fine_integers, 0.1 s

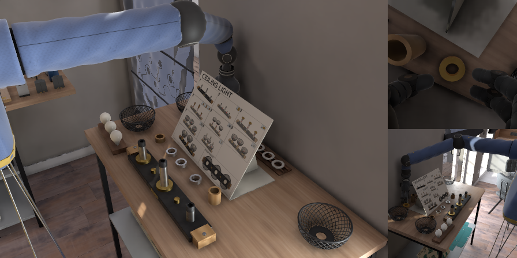R 970 4 62, 3 2 -100, -43 90 0, 57, tips 0 -40 165, 15 39 167, -15 39 167. Base. Camera 179 -1085 877, 42 72 -55, 86 -51 -2
97005,433,6233,-6847,30374,152,5689,0,-4008,16518,1517,3934,16743,-1517,3930,16731,0,0,0

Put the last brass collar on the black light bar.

96981,426,5854,-6839,30368,143,5642,0,-3947,16467,1517,3925,16751,-1517,3921,16739,0,-1,-4
